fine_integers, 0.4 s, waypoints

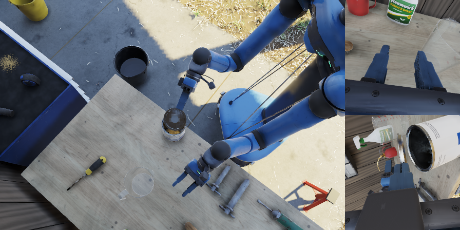R 586 110 183, 49 77 -42, -23 -35 -91, 0. L 628 437 143, 75 51 -41, 60 -79 12, 44. Camera 660 480 1222, -3 -31 -95, -99 12 0
58646,10965,18327,-19386,5680,-3640,32,62825,43683,14263,-22896,-8768,-15366,4374

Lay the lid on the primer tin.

58853,11295,15145,-17318,5097,-4118,23,62836,43664,14266,-22896,-8771,-15368,4374
